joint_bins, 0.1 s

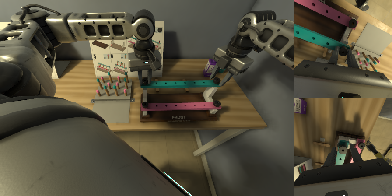R joints 89 -6 -89 39 -92 90 73, 563 15 157, 0 0 -100, -47 -88 0, 42. L joints 81 65 -81 121 87 -92 -77, 371 260 156, 0 0 -100, -75 67 0, 25. Torso joints 462. Base. Head 37 53. Camera 100 45 487, 49 37 -79, 60 -80 0

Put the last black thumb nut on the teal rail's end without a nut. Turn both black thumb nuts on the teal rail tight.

128 128 128 128 128 128 128 97 128 128 128 128 128 128 128 97 128 128 128 128 128 128
